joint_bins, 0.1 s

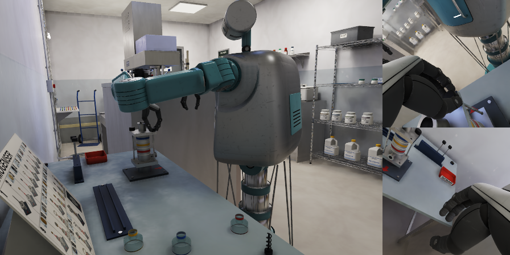R joints 96 55 -83 127 77 -63 31, 421 -129 258, 0 0 -100, 70 71 0, 38, tips 14 20 124, 24 73 125, 7 73 125. L joints 71 64 -62 109 116 -84 -67, 371 243 207, 0 0 -100, 34 94 0, 13, tips 24 -36 123, 24 -64 125, 5 -64 124. Torso joints 366. Base. Camera -372 1018 393, 56 -81 -18, -82 -57 -3

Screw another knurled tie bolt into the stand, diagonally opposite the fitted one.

128 128 128 128 128 128 128 101 128 128 128 128 128 128 128 128 128 128 127 128 129 128 129 129 17 130 138 131 128 122 130 129 124 130 128 128 128 128
